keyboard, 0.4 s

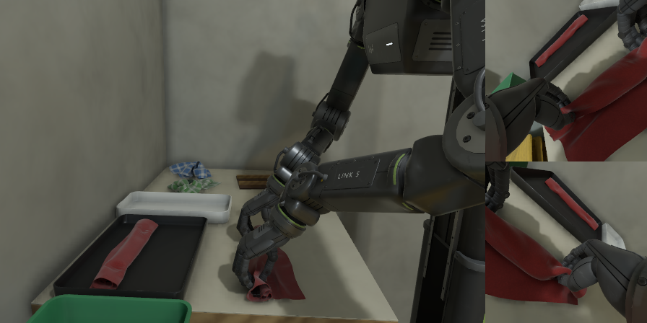R 40 358 737, 4 100 -3, -100 4 6, 11, tips 13 31 103, 18 54 105, 3 55 105, -11 50 102, -24 52 92. L 36 356 575, 5 100 3, 100 -5 -6, 10, tips 14 -31 103, 17 -54 105, 4 -54 105, -11 -52 102, -23 -52 92. Base. Camera 373, 1 24 97, 100 -2 0

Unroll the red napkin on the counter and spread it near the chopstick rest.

R> x11 little 1 -2 0 L> x10 thumb 0 1 1 index 0 -2 1
